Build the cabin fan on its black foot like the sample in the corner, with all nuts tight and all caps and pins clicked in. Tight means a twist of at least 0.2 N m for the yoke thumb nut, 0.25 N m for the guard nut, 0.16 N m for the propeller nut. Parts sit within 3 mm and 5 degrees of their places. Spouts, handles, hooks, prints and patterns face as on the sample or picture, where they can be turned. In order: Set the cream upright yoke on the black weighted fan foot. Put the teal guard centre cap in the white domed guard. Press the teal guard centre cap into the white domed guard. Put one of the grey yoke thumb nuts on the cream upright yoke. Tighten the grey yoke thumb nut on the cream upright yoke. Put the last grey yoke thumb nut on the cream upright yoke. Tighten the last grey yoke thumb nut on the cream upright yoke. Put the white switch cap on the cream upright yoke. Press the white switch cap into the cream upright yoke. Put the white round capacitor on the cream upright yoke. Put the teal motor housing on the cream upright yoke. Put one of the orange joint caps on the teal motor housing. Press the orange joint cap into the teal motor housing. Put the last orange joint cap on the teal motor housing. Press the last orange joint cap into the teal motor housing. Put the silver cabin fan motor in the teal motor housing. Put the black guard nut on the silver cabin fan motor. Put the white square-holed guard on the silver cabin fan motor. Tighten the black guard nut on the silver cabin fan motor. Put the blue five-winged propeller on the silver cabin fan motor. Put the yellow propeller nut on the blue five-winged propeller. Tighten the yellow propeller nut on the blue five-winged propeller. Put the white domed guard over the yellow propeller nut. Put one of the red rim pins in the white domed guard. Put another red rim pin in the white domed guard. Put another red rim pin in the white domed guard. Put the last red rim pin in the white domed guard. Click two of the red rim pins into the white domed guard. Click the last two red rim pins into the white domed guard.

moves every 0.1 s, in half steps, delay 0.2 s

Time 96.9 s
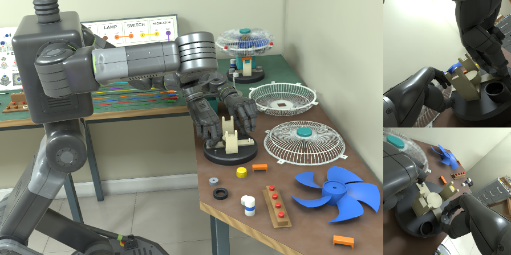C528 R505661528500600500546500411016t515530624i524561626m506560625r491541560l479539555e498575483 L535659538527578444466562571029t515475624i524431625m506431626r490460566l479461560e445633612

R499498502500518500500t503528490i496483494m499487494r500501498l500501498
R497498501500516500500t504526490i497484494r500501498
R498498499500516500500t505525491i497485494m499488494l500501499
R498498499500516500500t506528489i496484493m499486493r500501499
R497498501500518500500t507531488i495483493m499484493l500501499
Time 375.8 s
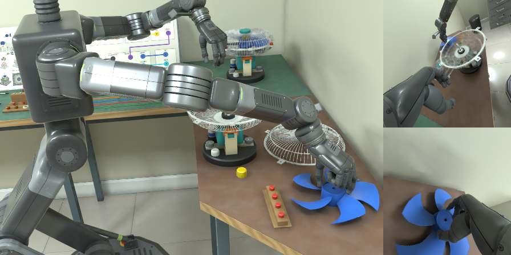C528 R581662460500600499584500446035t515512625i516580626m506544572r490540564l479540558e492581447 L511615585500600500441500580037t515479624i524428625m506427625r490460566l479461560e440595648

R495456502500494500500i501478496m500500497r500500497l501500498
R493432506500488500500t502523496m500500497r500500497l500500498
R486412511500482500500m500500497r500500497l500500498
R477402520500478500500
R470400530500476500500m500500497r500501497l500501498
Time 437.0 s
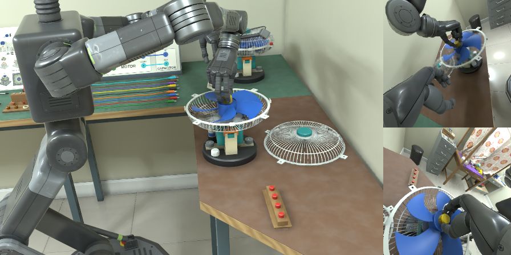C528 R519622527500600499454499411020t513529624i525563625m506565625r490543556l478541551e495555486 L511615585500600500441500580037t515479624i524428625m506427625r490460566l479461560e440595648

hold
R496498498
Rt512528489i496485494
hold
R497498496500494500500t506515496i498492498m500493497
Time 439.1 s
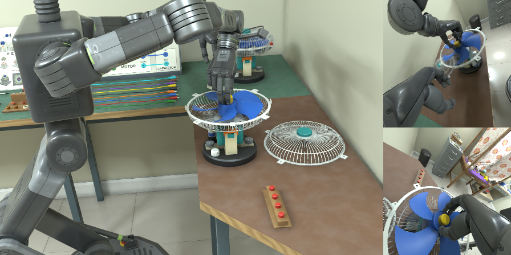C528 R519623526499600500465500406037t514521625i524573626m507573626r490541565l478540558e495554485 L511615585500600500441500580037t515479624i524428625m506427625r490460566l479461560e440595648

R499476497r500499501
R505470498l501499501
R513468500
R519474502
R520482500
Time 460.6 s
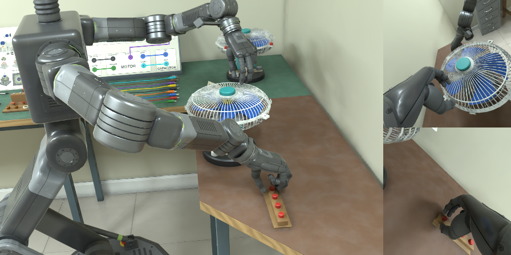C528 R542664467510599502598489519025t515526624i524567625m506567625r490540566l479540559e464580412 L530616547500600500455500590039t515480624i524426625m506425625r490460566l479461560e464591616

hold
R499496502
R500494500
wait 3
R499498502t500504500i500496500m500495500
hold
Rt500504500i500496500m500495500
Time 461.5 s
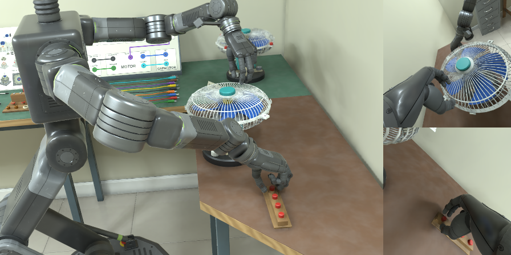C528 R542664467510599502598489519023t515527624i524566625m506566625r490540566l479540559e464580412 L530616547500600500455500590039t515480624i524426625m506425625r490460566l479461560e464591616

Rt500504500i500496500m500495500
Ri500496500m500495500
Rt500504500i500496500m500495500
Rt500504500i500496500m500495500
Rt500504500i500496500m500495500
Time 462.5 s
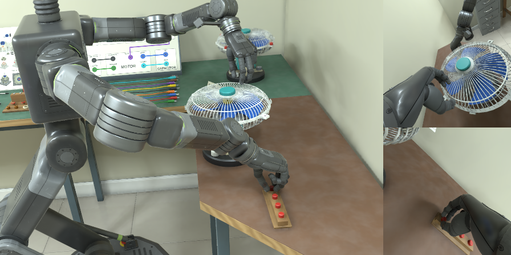C528 R542664467510599502598489519006t515534624i524557625m506555625r490540565l479540559e464580412 L530616548500600500455500590039t515480624i524426625m506425625r490460566l479461560e464591616

Rr500500497
R499494502m500496499r500500497l501501498
R499484502m500496498r500500497l500500498
R497468501500502500500t501509497r500500497l500500498
R491440505500516500500l500500498
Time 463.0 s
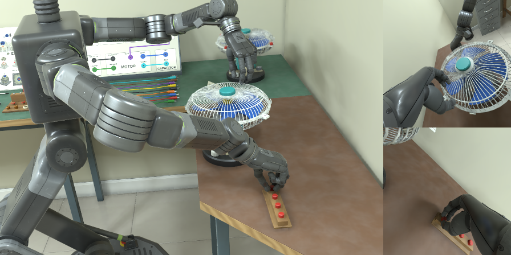C528 R542663467510599502598489519006t515535624i524558625m507555625r490540561l479540555e464580412 L530616547500600500455500590039t515480624i524426625m506425625r490460566l479461560e464591616

R483416512500532500500i499495498r500501497l500501498
R470404521498544499500t501509497m499496498l500501498
R459400531498548499500t501511497i498494498m499495498
R445404542499550502500t501511496r499501499l500501499
R435416549499550502500t501511496i498493498e541464535 L497498501e501500498
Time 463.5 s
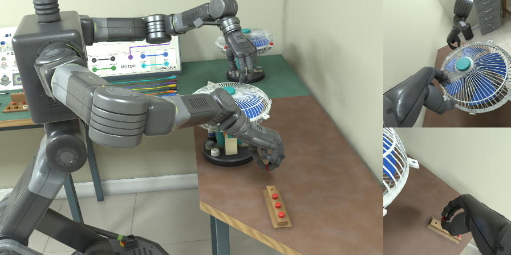C528 R537642471511599499599489491005t515536624i524558625m506553624r491541557l479541552e463576411 L530616547500600500455500590039t515480624i524426625m506425625r490460566l479461560e464591617

R425424555499552502500r499502499
R419432559499552502500
R415442562499550502500
R412450564499550502500e567448596
R408460567499552502500e562426616
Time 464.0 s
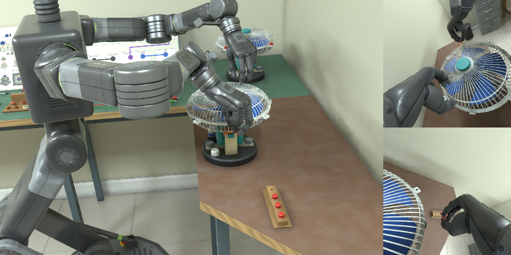C528 R519624485509599495585490448004t516536624i524558625m506553625r490543556l478542551e476567424 L530616547500600500455500590039t515480624i524426625m506425625r490460566l479461560e464591616

R409470565497550501500e550418623
R416488560497546501500e536428621
R428504550499540502500e521444610
R453518533501528503500e510458578
R478524514501516503500e502476547
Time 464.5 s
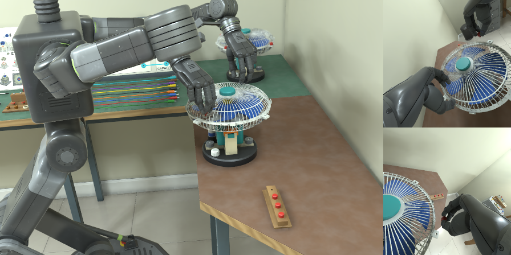C528 R498619500507599491557489418004t516536624i524558625m506553625r490543556l478542551e488549453 L530616548500600500455500590039t515480624i524426625m506425625r490460566l479461560e464591616

R492518503e500488520
hold
R499498502500500500500
Rt500510497i499492497
hold
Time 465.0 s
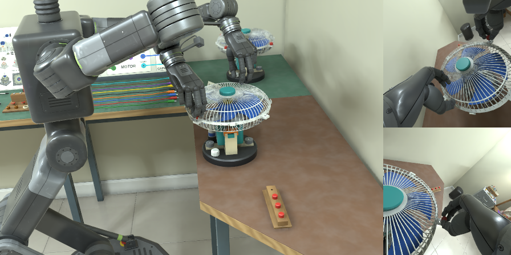C528 R495622502505599491551490414004t516536624i524558625m506553625r490543556l478542551e489545459 L530616547500600500455500590039t515480624i524426625m506425625r490460566l479461560e464591616

hold
hold
R496500500
hold
hold
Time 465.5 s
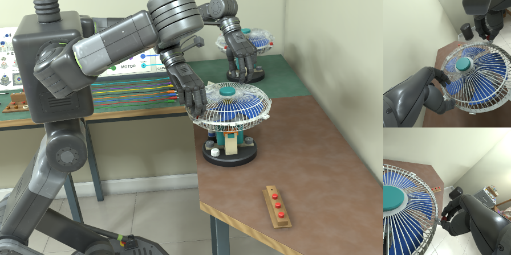C528 R495622502505599491551490414004t515536624i524557625m506553625r490543556l478542551e489545459 L530616547500600500455500590039t515480624i524426625m506425625r490460566l479461560e464591616

hold
R497500501504500497500t501513496i498492497m500496498 L497500501
R496500500507500494500e494488495 L497502501
R494502499510500494500t501514496i498491497m500495498e490484498 L496504500
R496502500507500494500 L496504500
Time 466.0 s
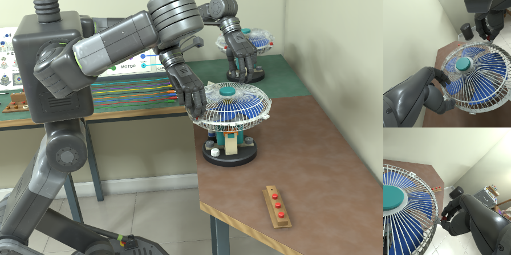C528 R495623502507600494550491414004t515536624i524557625m506553625r490543556l478542551e488545458 L530617548500600500455500590039t515480624i524426625m506425625r490460566l479461560e464591616

R496502500504500497500e496492498 L497504501
R497504501 L499504502
R500504500 L497504501
R501502498 L497506501502500501500
R500502500
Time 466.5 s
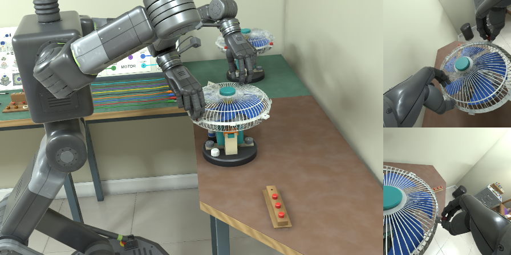C528 R495624502509600497550492414004t514537624i524557625m506554625r490543556l478542551e487543458 L530617547501600499455501590039t515480624i524426625m506425625r490460566l479461560e464592616

R500502504t503514495 Li500499500
R497502505
R494502504 L499508502i500498501
R494502499
R495504497
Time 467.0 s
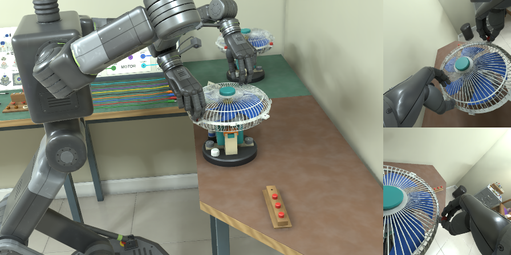C528 R495624503509600497550492414004t515537624i524557625m506553625r490543556l478542551e488543459 L530617547500600499455501590039t515480624i524426625m506425625r490460566l479461560e464592616

R497506496 L496512503
R500508500 L497514501
R500508500 L499516502i501498501
R502510501 L499518502
R502512501 L499520502i501497501
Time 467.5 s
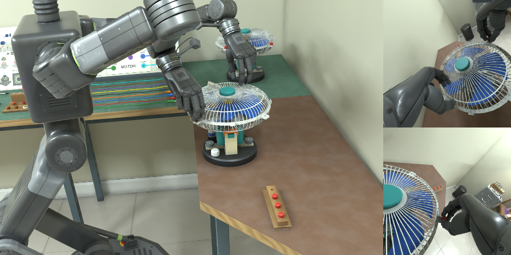C528 R494625502510599497550492414003t515537624i525557625m506553625r490543556l478542551e488543459 L530617547501600499455502589039t515480624i524427625m506425625r490460566l479461560e464592616

R502512501 L499522502
hold
Rt502513495i497490496
R502506501 L499514502
R500502500 L498508504
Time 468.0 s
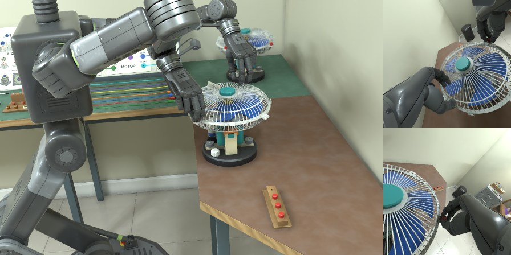C528 R495625502510599497550492414003t515537624i524557625m506553625r490543556l478542551e488544459 L530617547501600498455502589039t515480624i524427625m506425625r490460566l479461560e464593616

R500500500 L499506502i500496500
Rm500496499 Li500497500
hold
hold
R499500502t501507498i499495498m500498499 L498492499
R497498501t499500500i500499500m500500499 L498482499
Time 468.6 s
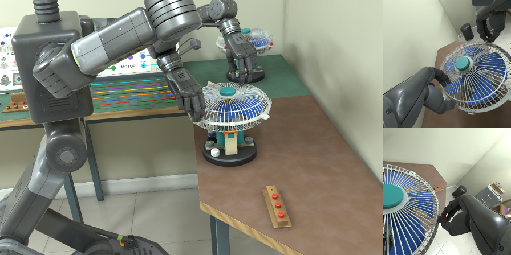C528 R495625502509600497550492414004t515536624i524557625m506553625r490543556l478542551e488544459 L530617547500600499455501589040t515480624i524425625m506425625r490460566l479461560e464592616

Rt500499500i500501500m500501500 L498482499500500500500i499500500
Rt500499500i500502500m500502500 Li500502500
Rt500498500i500502500m500503500
R497496501t500498500i500502500m500503500 L497496501i500502500
R497484501t500492500i500508500m500513501r500500503l501498502
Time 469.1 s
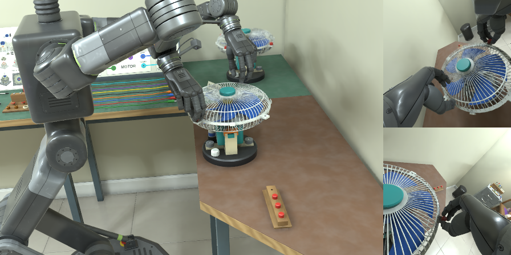C528 R495625502509600497550493414009t515534624i524560625m506555625r490543556l478542551e488544459 L530615547500600500455500590040t515480624i524425626m506425625r490460566l479461560e464591616

R500470500t500494500i500507500m500511501r500499504l501498503
R502460496498496499500i500504500r500498507l501498506
R510458489498492499500 L498494495
R529474472498482499500r500501503l500499503 L503478470498502499500
R552498451498472499500r500500502l500500502e474512419 L510460441496502498500
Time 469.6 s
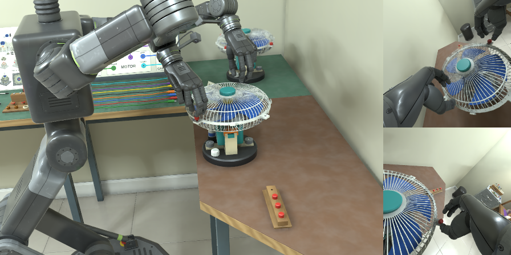C528 R496618501509599496553492415024t515527624i524567625m506567626r490541563l479539557e485540455 L530615547500600500455500589040t515480624i524426626m506425625r490460566l479461560e464590616

R568522435497464501500r500500502l500500502e471530402 L518460411495502497500
R575536430497458501500e466550393 L523470396494502495500
R577548430498456499500r500499501e463578387 L524486389494504495500e522464417
R574552433498456499500r500499501e457600391 L522500393493502497500e514458423
R573556435496458498500e448608400 L520516407493502497500e507464428
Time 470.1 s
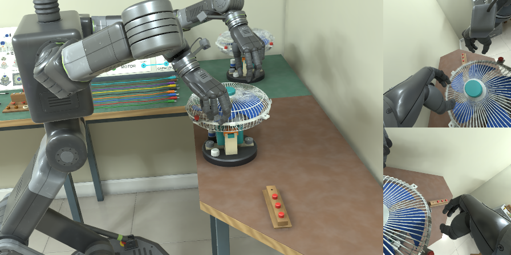C528 R513624485509600498577492437025t515527624i524567625m506567626r490541565l478539559e476550430 L535608524502600495458505591040t515480624i524426626m506425625r490460566l479461560e470583598

R573558435497458496500e442596417 L515530427494502495500e503484442
R569564438497458496500e442574435 L507534461e502496468
R566568440496456498500e450558452 L502530487e502498487
R562576443496456498500 L499516502
R558580448499458497500 L498504504
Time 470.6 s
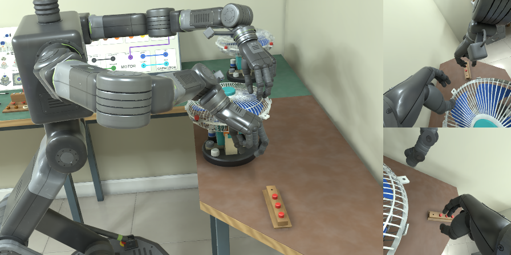C528 R532640468510600499595490471025t515527624i524567625m506567626r490540566l478539559e463572411 L538615508504600491459510591040t515480624i524426626m506425625r490460566l479461560e471578586

R544586459499460497500e486530491
R530584470498464499500e500530500
R514566484498478499500e508526506
R503542499e508520506
R498518504e502510501
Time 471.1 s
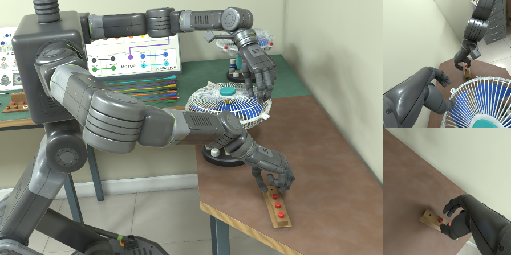C528 R542661458510600500599490502025t515527624i524567625m506567626r490540566l478539559e461579410 L538615508504600491459510591040t515480624i524426626m506425625r490460566l479461560e471578586

Re500506500
hold
R497498501
hold
Rt500504500i500495500m500494500
R498498504
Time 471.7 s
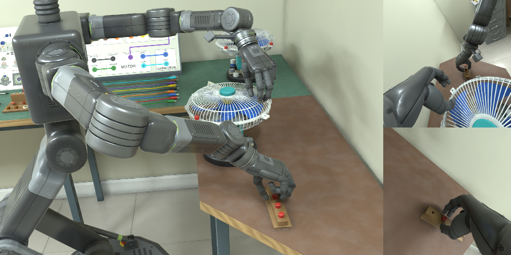C528 R542664458510599500599490502025t515527624i524567625m506567626r490540566l478539559e461581410 L538615508504600491459510591040t515480624i524426626m506425625r490460566l479461560e471578586

Rt500504500i500495500m500494499
R499498502t500503500i500495500m500499499
Rt500503500i500495500
Rt500503500i500494500
Rt500501500i499498499m500499500
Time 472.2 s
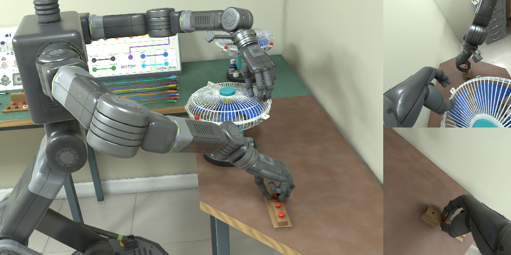C528 R542664458510599500599490502014t515532624i524559626m506562625r490540566l478539559e461581410 L538615508504600491459510591040t515480624i524426626m506425625r490460566l479461560e471578586

Rt501505498i499496498m500497499r500500499l500500499
Rt501510497i498494497m500495498r500500497l501500497
Rt501511496i498493497m500495498
Ri498492498r500500497l501501497
R497494501r500500497
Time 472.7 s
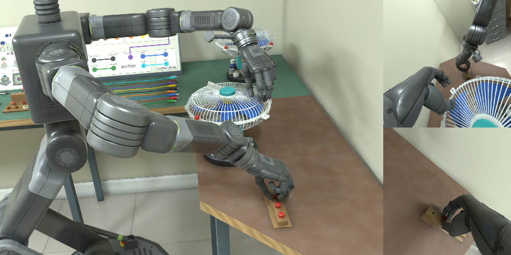C528 R542664458510599500599490502007t515537623i524559626m506558624r490540563l479539557e461581410 L538615508504600491459510591040t515480624i524426626m506425625r490460566l479461560e471578586

R497484501t501508498l501501498
R497470501500496500500i499491497m500497499r500500497l500500498
R491446500500478500500
R483424503502458501500t501505499i499495498m500499500r500501497l500500498
R468408507502448501500l500501498
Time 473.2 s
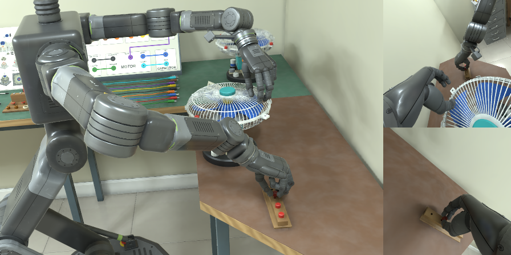C528 R542658458510599501599490508006t515536623i524557626m506558624r490540559l479540554e458580408 L538615508504600491459510591040t515480624i524426626m506425625r490460566l479461560e471578586

R452406513501446498500t502507498m500498500r500501498
R439410517501452498500t502509497i499495498r500501498l500501499
R429418524500460500500t502510497i499494498m500497499l500501499
R421426531499470502500r500501499
R417434536499478502500t502510497i499493498m500496498r499502499
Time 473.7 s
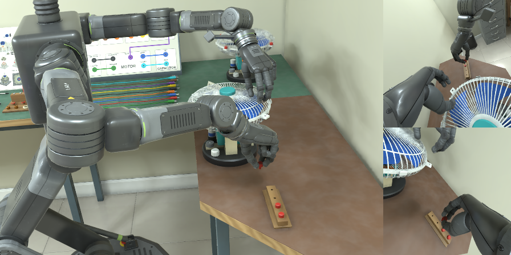C528 R529635462510599506587489548006t515537623i524557625m506558624r490542556l478541551e442579401 L538615508504600491459510591040t515480624i524426626m506425625r490460566l479461560e471578586

R416440542499482502500
R414446550499482502500i498492498
R417450558499482502500
R420456566499482502500
R427462574500482500500
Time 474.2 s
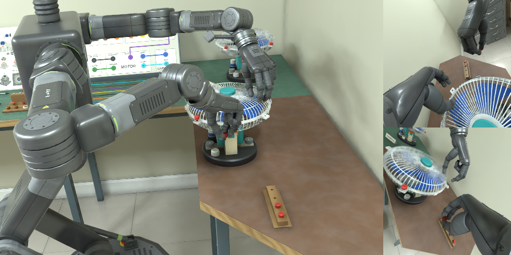C528 R508620474508599507577489563005t515537623i524557626m506557624r489543556l478542551e433582398 L538615508504600491459510591040t515480624i524426626m506425625r490460566l479461560e471578586

R431466580500482500500
R438470588499484502500
R448474595499484502500
R461480601499482502500t503509497i499494497m500497499e588450539
R470486605502482501500t503507498i499495498e593440551
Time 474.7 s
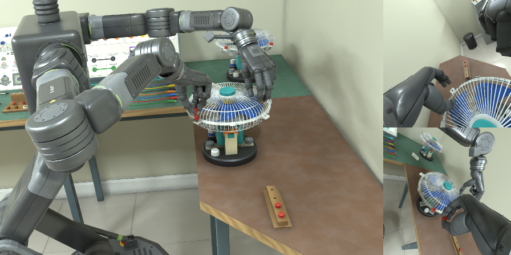C528 R492612495507599507566490574005t515537623i524557626m506557624r489543556l478542551e445576402 L538615508504600491459510591040t515480624i524426626m506425625r490460566l479461560e471578586

R477492609502484501500m500498499e599438567
R482498609500484500500e598446578
R493502607500482500500t502509497i499493498m500497499e592456590
R503506610501484498500t502508498i499494498m500498500e586464598
R513514608503492499500t502509497i498493498m500497499e576478600
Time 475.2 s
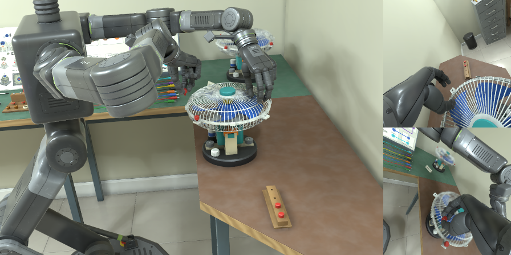C528 R488611523505600508554491584006t516536624i524557626m506557624r489543556l478542551e471561420 L538615508504600491459510591040t515480624i524426626m506425625r490460566l479461560e471578586

R517522603t502510497
R522534590500510500500t502511496m500496498
R522538570501522498500
R513536542501530498500i499492497
R506528516501532498500
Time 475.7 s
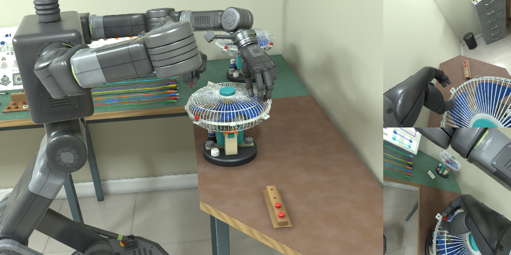C528 R494618548505600508556491582005t516537623i524558626m506557624r489543556l478542551e489559446 L538615508504600491459510591040t515480624i524426626m506425625r490460566l479461560e471578586

R501514503501522498500
R497504501t502507498i498495498m499498499
hold
hold
hold
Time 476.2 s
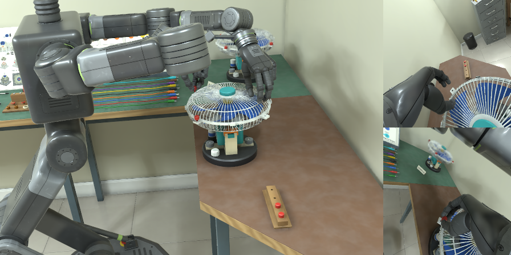C528 R495622550507599508568490572006t516536624i524557626m506557624r489543556l478542551e492561452 L538615508504600491459510591040t515480624i524426626m506425625r490460566l479461560e471578586

R497500501t502509497i499494498 L496500503
R498502499501500498500i499493498 L496502503498500499500e500496504
R498502499502500496500 L496504503e500494504
R497502501m500497499 L498502504e499494502
R497504501 L496502503
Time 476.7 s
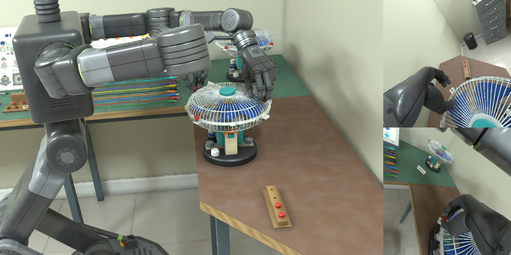C528 R495623550508599508568489572005t516537623i524557626m506557624r489543556l478542551e492562452 L538616508504599490459511591040t515480624i524426626m506425625r490460566l479461560e471578587

R497506501 L497502501
R499504502 L497502501
R500500504 L497502501
R496500503 Lt500501501
R495502502
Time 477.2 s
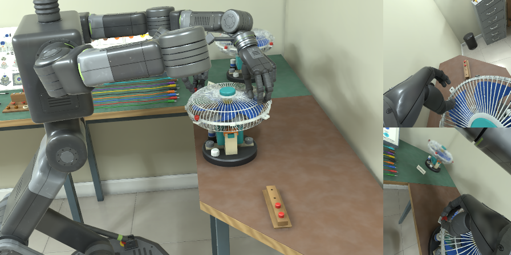C528 R495624550508599508568488572005t516537623i524557626m506557624r489543556l478542551e492563452 L538617508504599490459511591039t515480624i524426626m506425625r490460566l479461560e471578587

R494502499
R497502496 L497504501
Rt502511497i498492497
R503502499t502512496i498491497m500496499 Lt501502500
R502504501t502513495m500496498 L497506501
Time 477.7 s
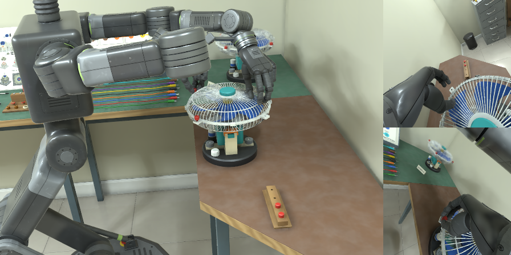C528 R495624549508599509568488572005t516537623i525557626m506557624r489543556l478542551e492563452 L538617508504599490459510591039t515480624i524426626m506425625r490460566l479461560e471577587

R500506500 L497508501
R500508500 L497510501t501503501
R499510502i497490496 L497512501
R499512502 L497514501
R500512500
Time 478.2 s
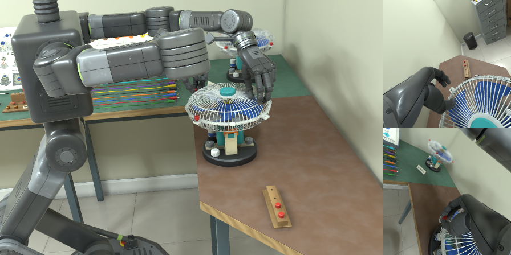C528 R495625550509599509568488573004t515538623i525557626m506557624r489543556l478542551e493564452 L538617508505599491459510591039t515479624i524426626m506425625r490460566l479461560e471578586

L499516502t501504501
L499514502
R500504500 L499508502
R500500500 L499504502t502505501
L499502502t502505500
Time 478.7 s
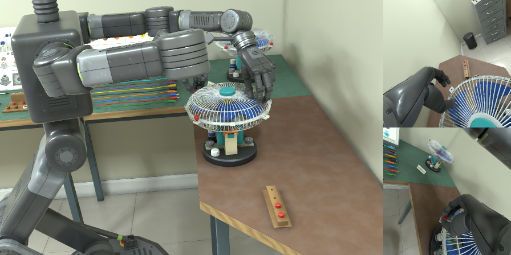C528 R495625550509599509568488572004t515538623i524557626m506556624r489543556l478542551e493564452 L538617508504599491459510591039t514479625i524426626m506425625r490460566l479461560e471578586

R500500500498500499500 Lt502505500
Lt502505500
hold
hold
Rt501506498i499495498m500498499 L496488503499498502500
R499498502500500500500t501500500i500499500m500499500 L496478503t501505501
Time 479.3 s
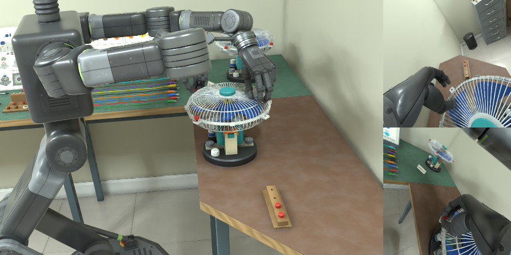C528 R495625550508599508568488573004t515538623i524557626m506557624r489543556l478542551e493564452 L538617508505599490459511591040t515480624i524426626m506425625r490460566l479461560e471578587

Rt500499500i500501500m500501500 L495478502498498499500t500502500
Rt500499500i500502500m500502500 L495490502t499497500
Rt500498500i499502500m500503500
R497496501t500498500i500503500m500503500 Lt499497500
R497486501t500492500i499508499m500507500r500498504l500499503
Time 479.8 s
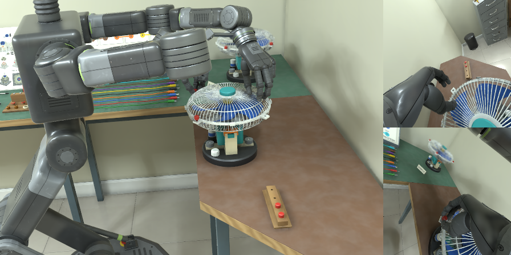C528 R495625550508599508568488573009t515535623i525560626m506559624r489543556l478542551e493564452 L538614508504599490458511590042t516482625i524426626m506425625r490460566l479461560e471576588

R497472501t500493501m500506501r500499504
R495460496500502500500i500504500r500498507l501498506
R496454485500504500500i500501500m500502501r500500504l501499503 L493494506
R499458455500510500500r500501503l500500503e475474455 L475478524502492501500
R502468426500516500500t500499500r500500502l500500502e464482427 L454460545504486502500e490460577
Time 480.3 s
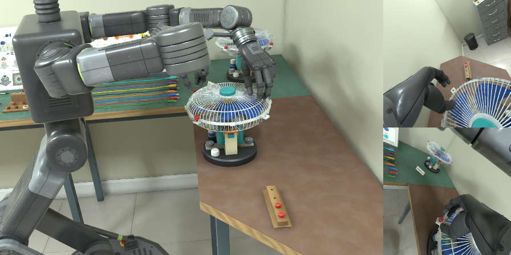C528 R495618548508599508569488572024t515528624i524567625m506566625r490541562l478540556e491560450 L538614508504599490458511590041t515481625i524426626m506425625r490460566l479461560e471576588

R507478406500520500500r500500502 L434460564505482503500
R512484395500520500500 L420472575505480504500
R517488393497520501500r500499501l501500501 L415486581505478504500
R524492394497522501500 L415494581505478504500e456466597
R530496395499522502500r500499501 L417502582505478504500e451468590
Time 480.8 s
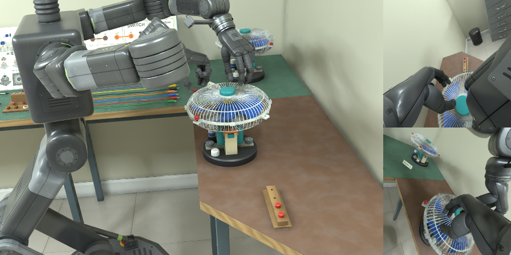C528 R497613524510599507580488559025t515527624i524567625m506566625r490541565l478540559e477560427 L522607525504600494444507582041t515481625i524426626m506425625r490460566l479461560e465566614

R536498395500522500500l500499501 L418512580505478504500e449474580
R540500397498522499500 L427526570504480506500
R544500397497522501500 L441538558504484506500
R549500401497522501500 L466538535505490504500
R554504404500522500500 L486534516504494502500
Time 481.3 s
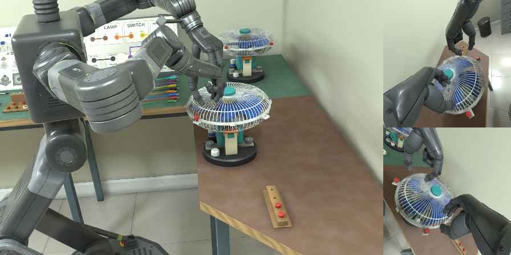C528 R507612496510599505590489542025t515527624i524567625m506566625r490540566l478539560e456570407 L503611544501600498429502571041t515481625i524426626m506425625r490460566l479461560e453562635

R560506407500522500500 L498518504
R563508408498522499500
R565510414498522499500 L499500502
R568512417498522499500
R571514421500522500500
